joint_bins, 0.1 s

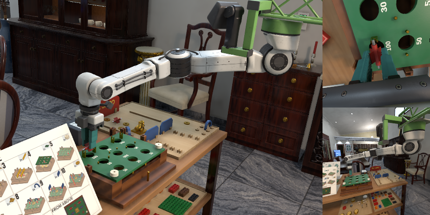R joints -29 84 -100 47 92 -79 -13, 808 504 130, 1 0 -100, -100 0 -1, 23. Torso joints 480. Base. Camera -3 1368 720, 48 -80 -35, -84 -54 8

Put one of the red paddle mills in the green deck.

127 127 128 127 128 128 127 28 128 128 128 128
